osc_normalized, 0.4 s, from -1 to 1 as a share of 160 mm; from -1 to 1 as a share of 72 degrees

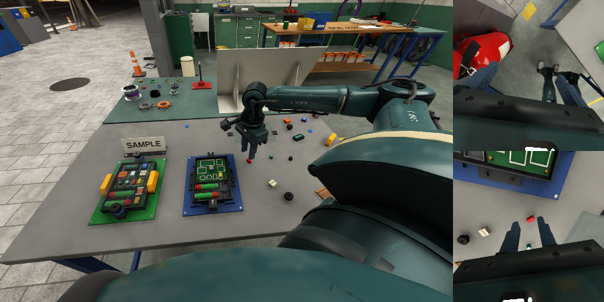R 390 -363 62, 0 0 -100, 99 -12 0, 34. L 421 416 237, 0 0 -100, 0 -100 0, 110. Base. Head -37 44. Camera 95 -49 477, 58 -43 -69, -60 -80 0

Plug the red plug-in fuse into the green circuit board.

[0.001, -0.065, -0.060, -0.002, 0.006, 0.184, 0.39, 0.000, 0.000, 0.000, 0.000, 0.000, 0.000, -1.00, 0.000, 0.000, 0.000, 0.000, 0.000]
